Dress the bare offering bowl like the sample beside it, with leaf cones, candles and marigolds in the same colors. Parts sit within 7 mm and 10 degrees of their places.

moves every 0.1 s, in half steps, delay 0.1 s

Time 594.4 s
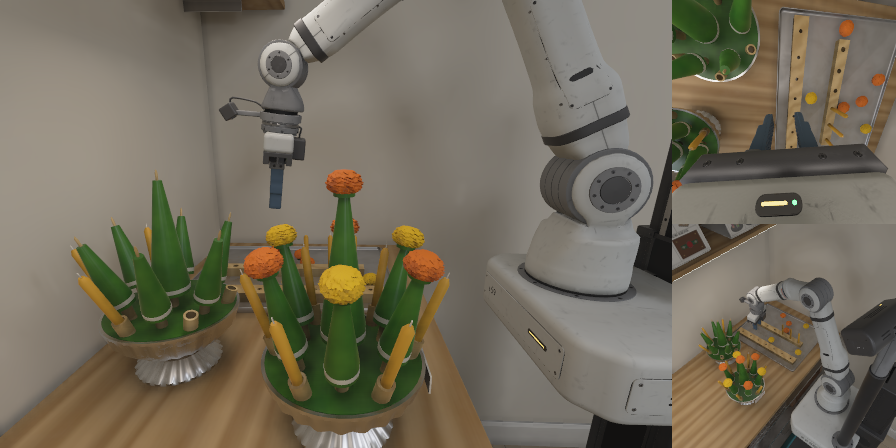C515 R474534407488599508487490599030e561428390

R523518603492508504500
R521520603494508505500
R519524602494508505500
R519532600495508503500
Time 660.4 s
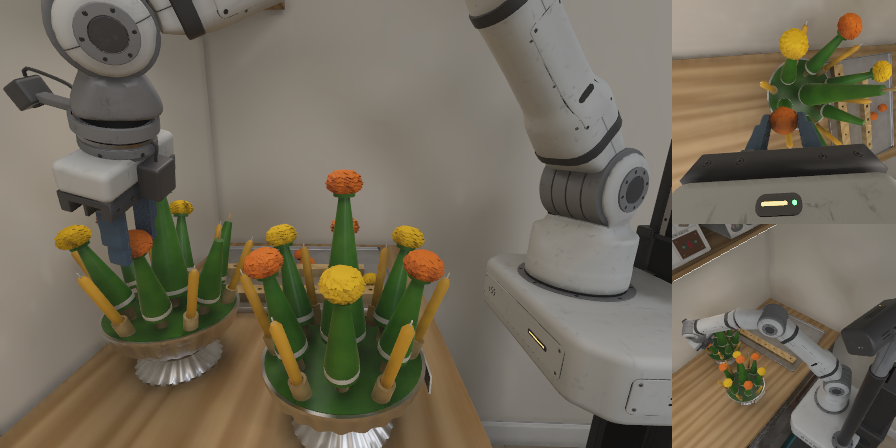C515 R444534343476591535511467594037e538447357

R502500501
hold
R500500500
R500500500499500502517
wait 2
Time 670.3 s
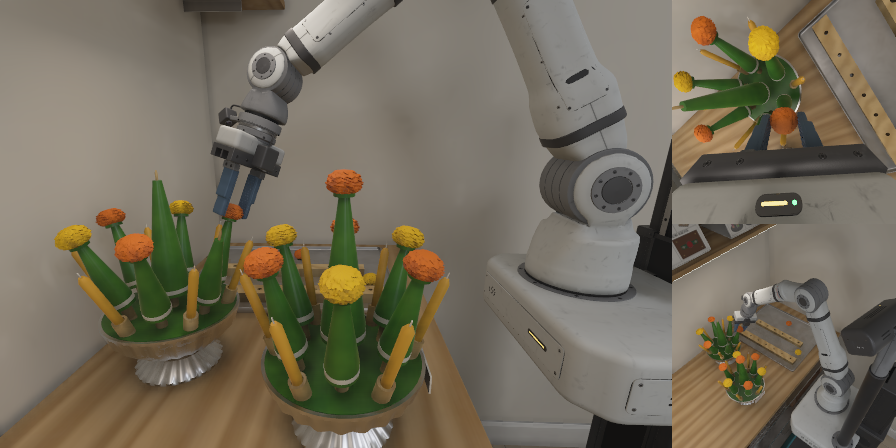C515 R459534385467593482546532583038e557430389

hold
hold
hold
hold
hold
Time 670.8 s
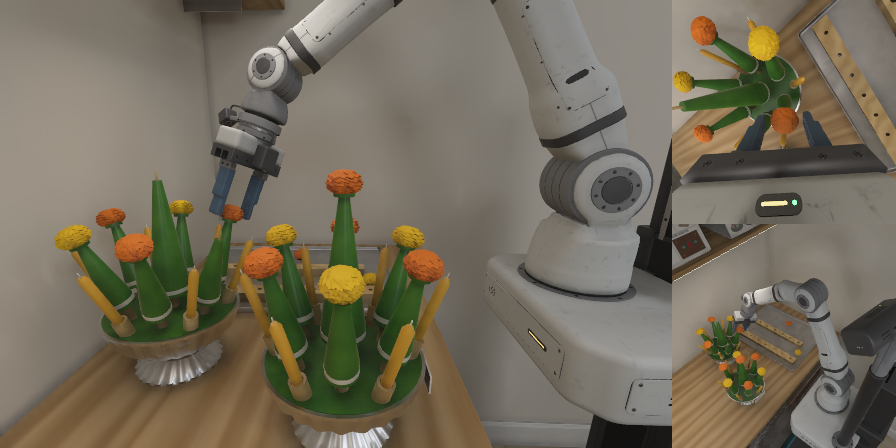C515 R459534385467593482546532583054e557430389

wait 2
R510480507
R523462520501500498500
R548470540504498495500
R571496555505496489500
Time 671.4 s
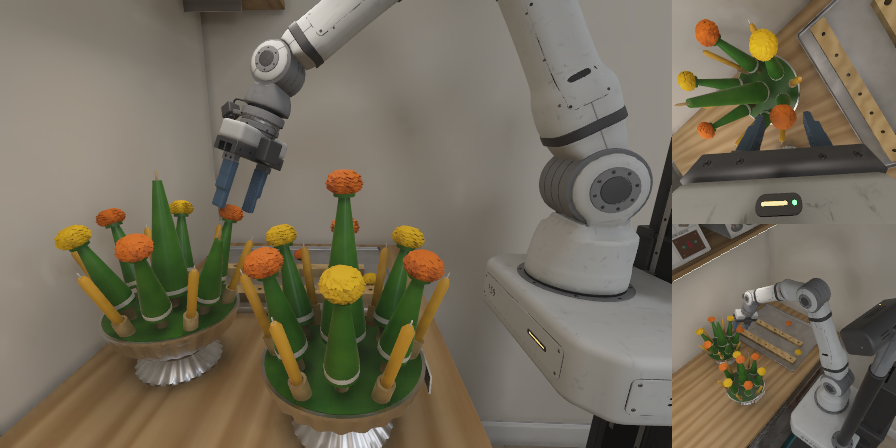C515 R461530387468593482546532583054e560429389

R579522562505494485500
R579538562507494485500
R579546562507494483500
R579548562507494483500
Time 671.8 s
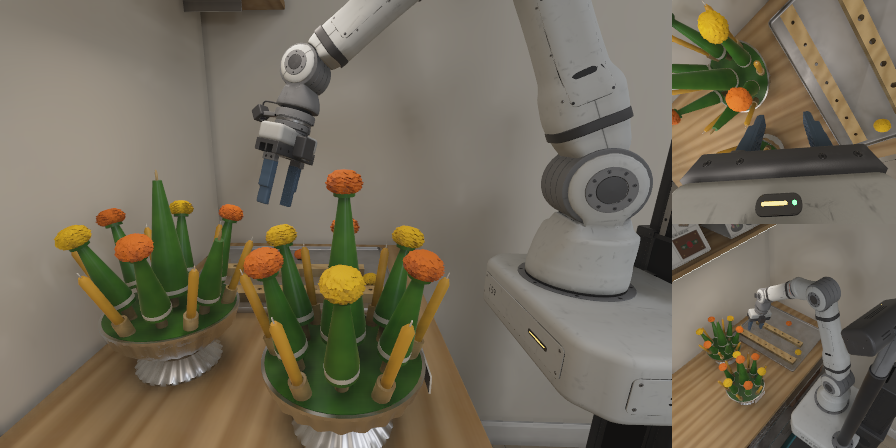C515 R476533400476596485546525586054e567426392

R579548562507494483500
R579548562507496485500
R577548562507496485500
R577550562507494483500
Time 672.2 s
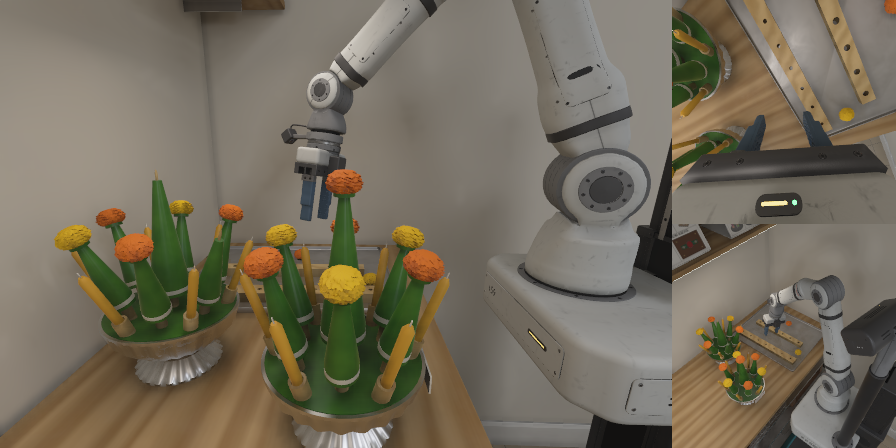C515 R493543413488599489544516588054e568426396

R578552560507494483500
R576554559507494485500
R570560557507494485500
R566566552506496487500
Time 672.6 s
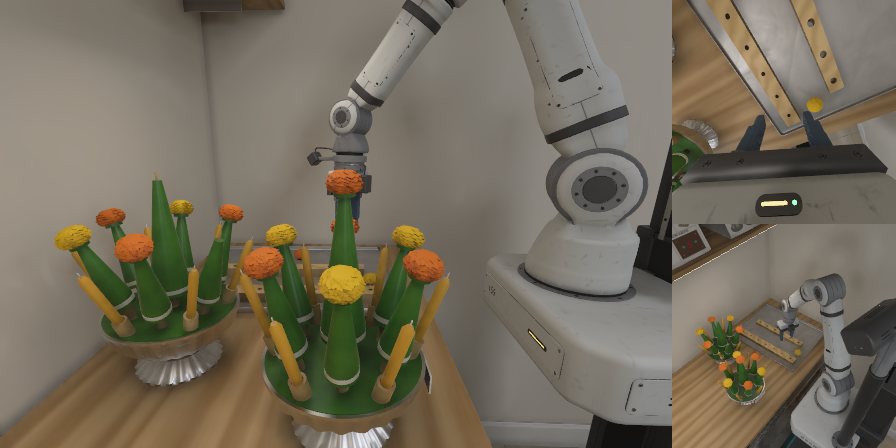C515 R510554426499600493542507591054e567427402

R552576541505498489500
R539578531504498493500
R519568519504498495500
R506548506
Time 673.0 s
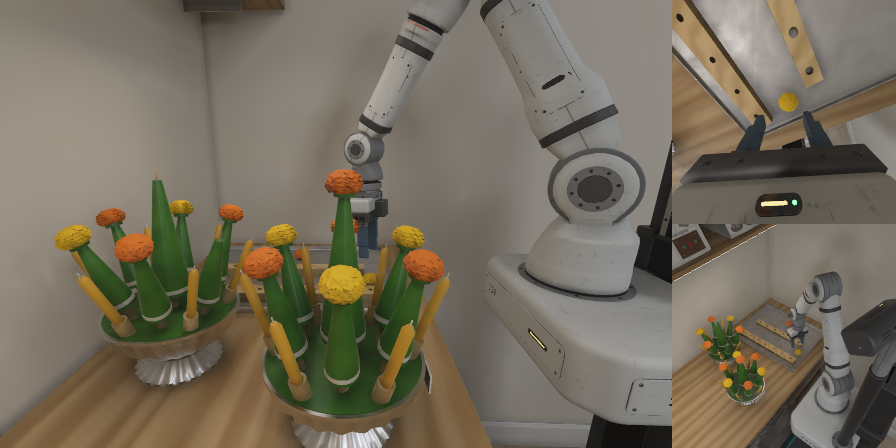C515 R521570436507600496540501592054e560433411

R500524500
hold
R500500500
hold
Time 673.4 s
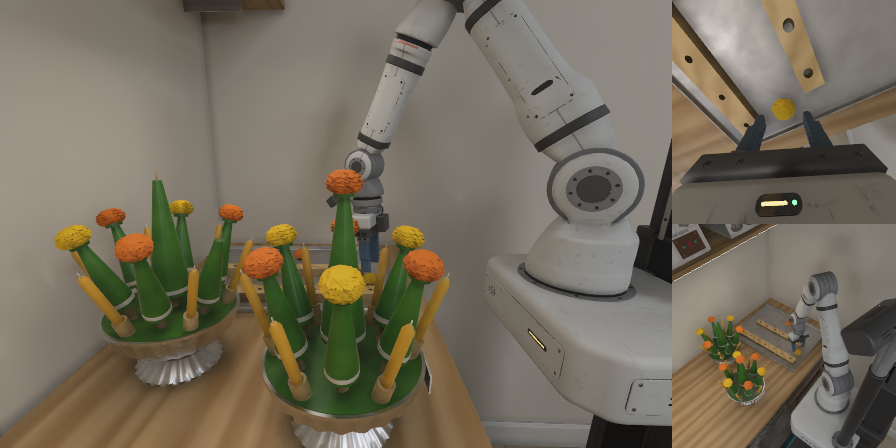C515 R522576436508600497539500592054e555436414

hold
R503524499500500500493
R503546499
R500548500
R500536500
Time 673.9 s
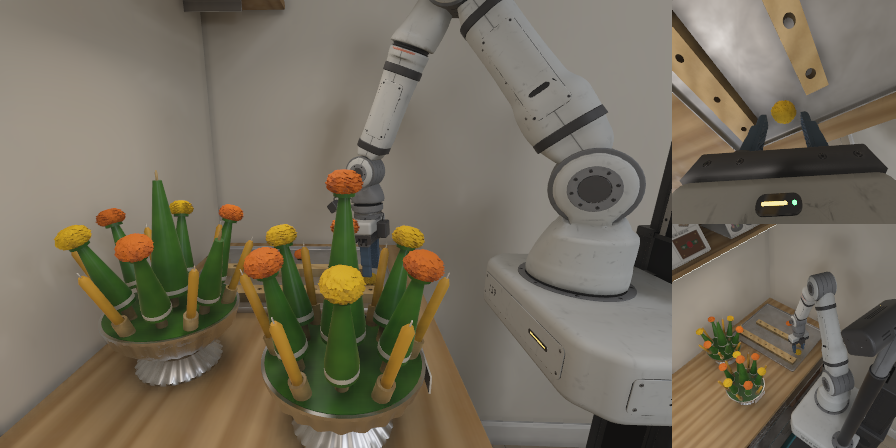C515 R523581436508600497539500592047e552439417

R501518498
hold
R500500500
hold
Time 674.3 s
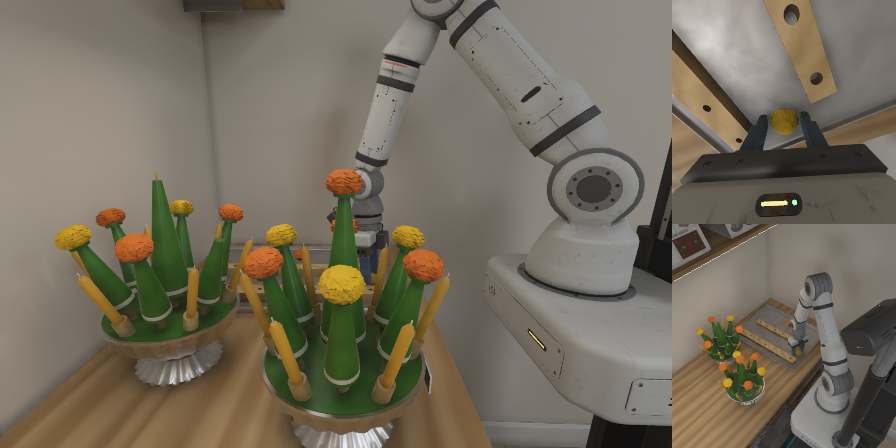C515 R522586436508600497539500592047e549442419

R500500500500500500488
hold
hold
hold
R500494500
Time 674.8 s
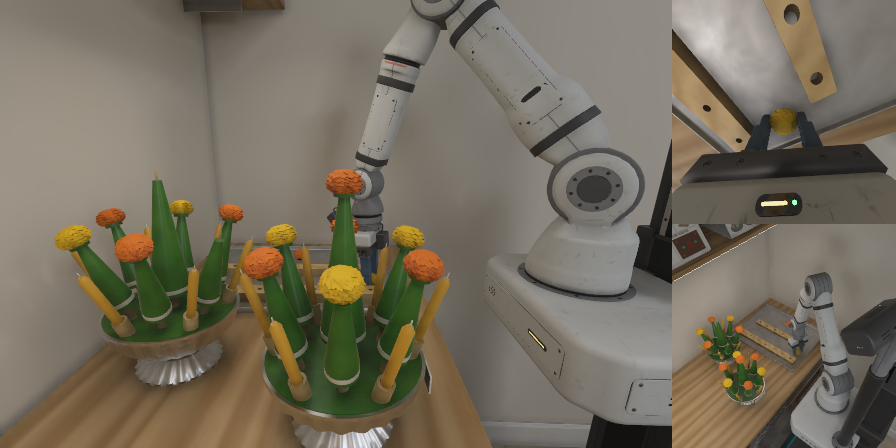C515 R523586436508600497539500592038e549442419

R498474499
R496450492499498502500
R487430475501496503500
R474420456503494505500
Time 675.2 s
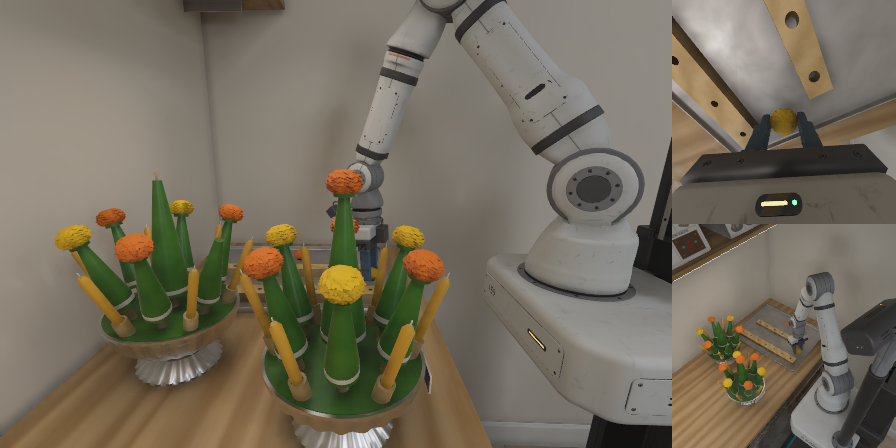C515 R522581436508600497539500592038e552439416

R461422442505492506500
R456428432505490506500
R453434429504490508500
R452436426504490508500
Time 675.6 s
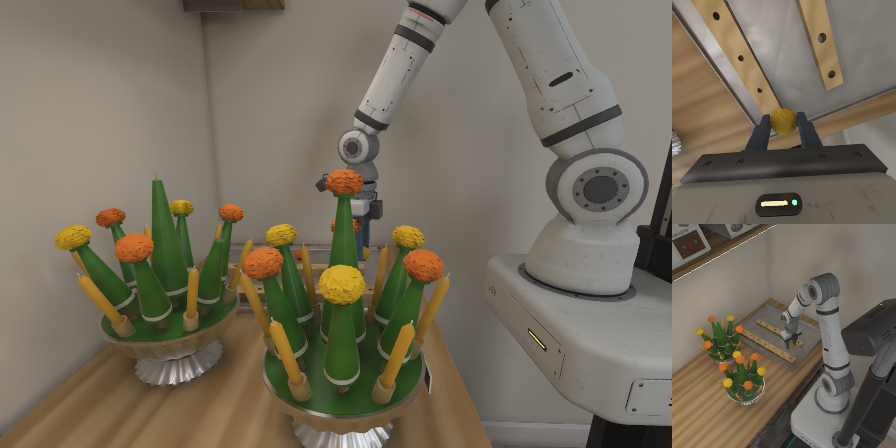C515 R515564424504600501533498594038e562430402

R452438426504490508500
R450438426504488508500
R450438424503488509500
R450438424503490509500
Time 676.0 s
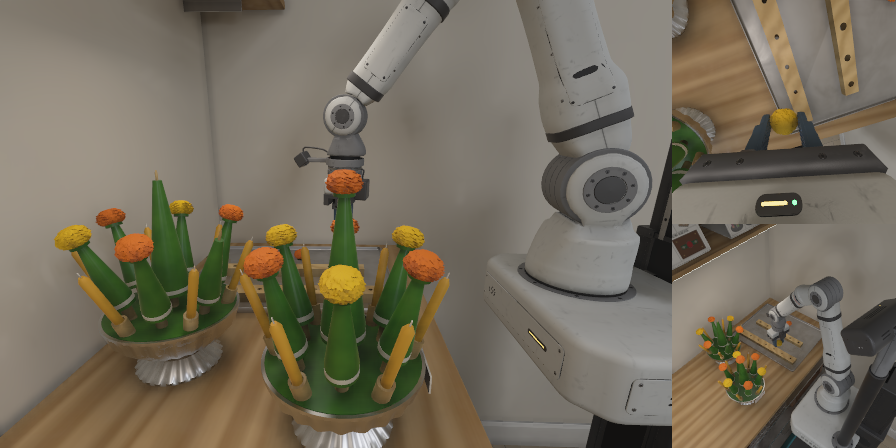C515 R504551408498600505526496597038e569425392

R452438426504490508500
R452436426504488508500
R452438426502488507500
R452438426504490508500
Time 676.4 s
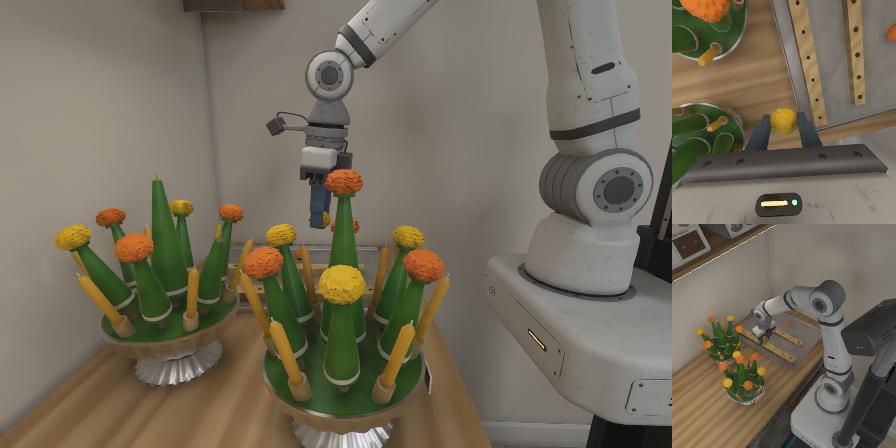C515 R494537392491599508518494598038e574423385

R450438426504490508500
R450436424503490509500
R450438424503488509500
R450440426504488508500
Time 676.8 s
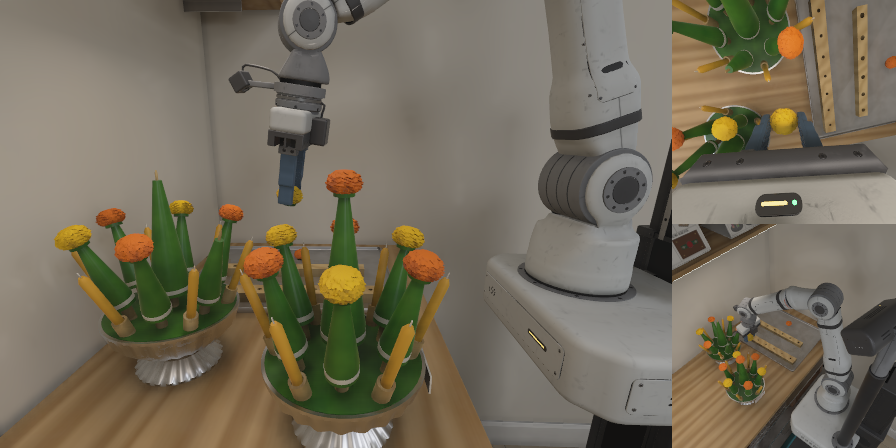C515 R483523375485598510511492599038e574423381

R445454428504490508500
R443472434504490508500
R458502460
R477524487
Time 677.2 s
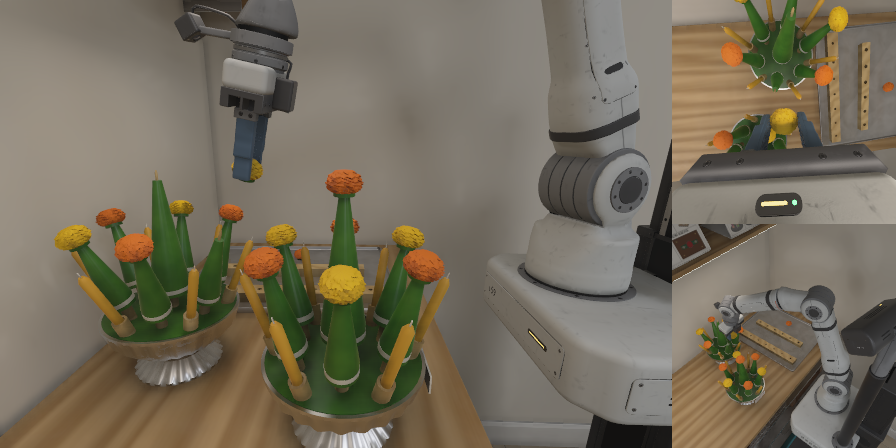C515 R472513360479597512503489599038e569425376

R491522501499500502500
R497508503
hold
R500500500
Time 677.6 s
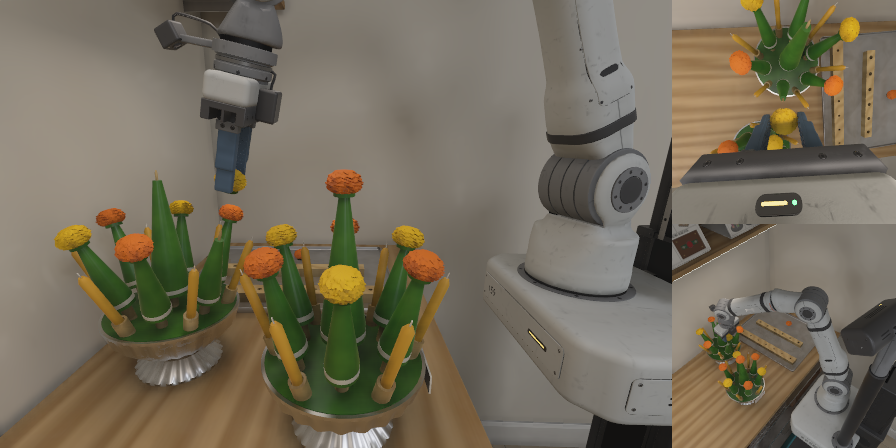C515 R468517358477597512503488599038e566427374

hold
hold
R493526502
R484552505
R479562506
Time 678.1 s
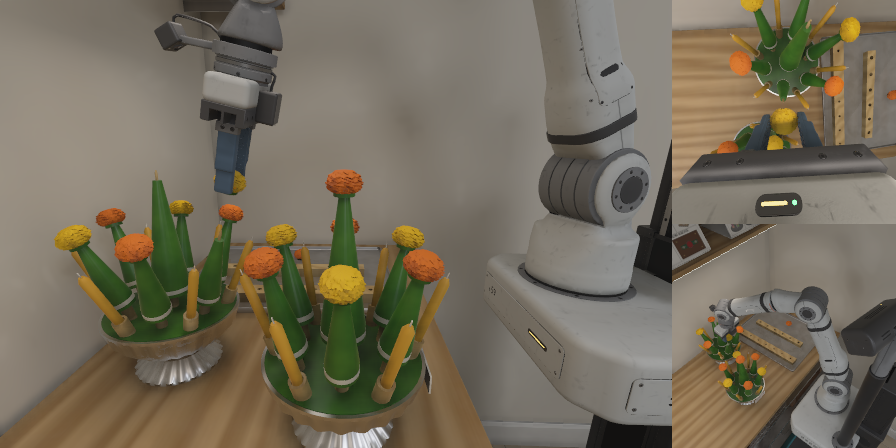C515 R468519358477597512503489599038e564427374

R482552505
R490536505
R492524504
R495516503
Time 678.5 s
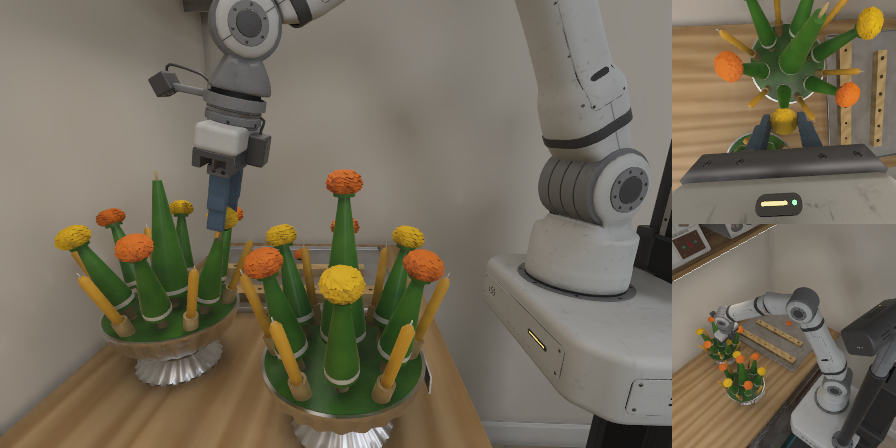C515 R464530359477597512503488599038e558430373

R496512501
R497510501
R497506501
hold
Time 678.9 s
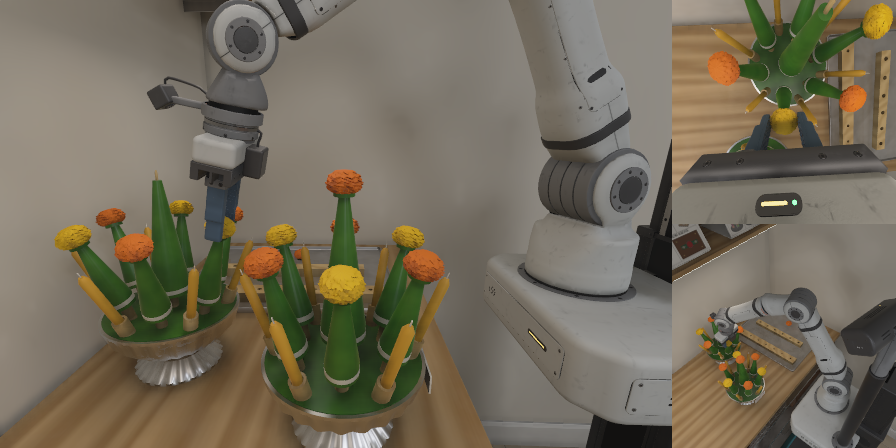C515 R463533360477597512503488599038e556432373

R500500500
hold
hold
R500500500499500502516
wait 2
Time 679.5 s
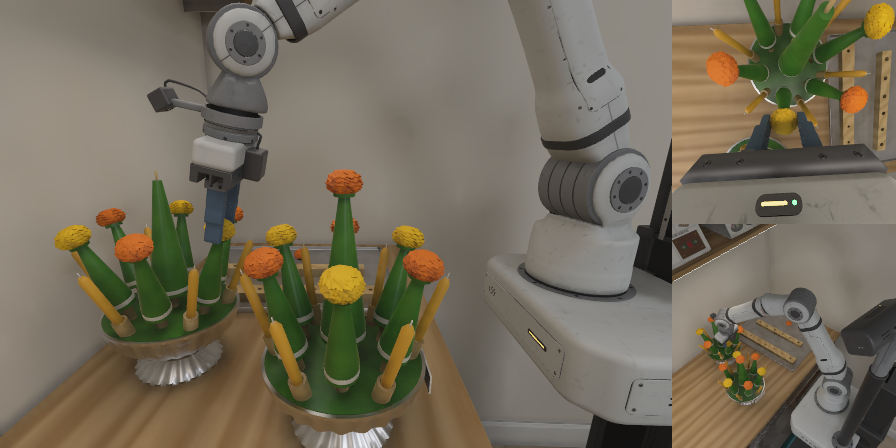C515 R463534360477597512503489599038e555432373

R500498500
hold
hold
hold
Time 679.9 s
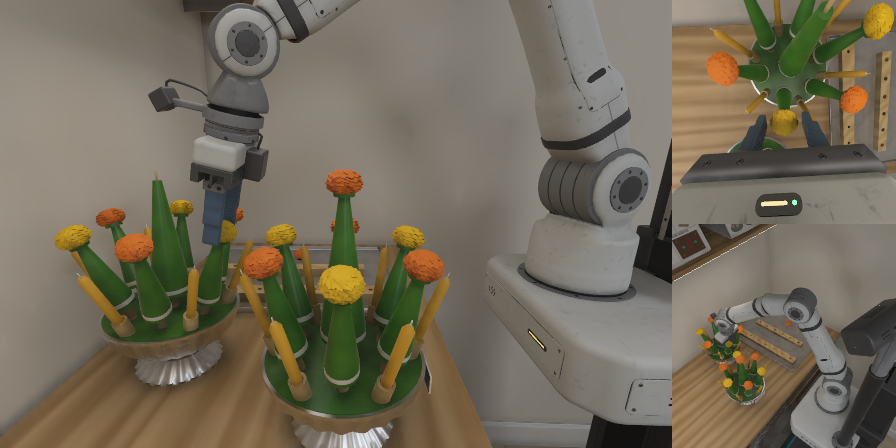C515 R463534360476597512503489599054e556431373

hold
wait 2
R509478499
R518456503
R526448531499498502500
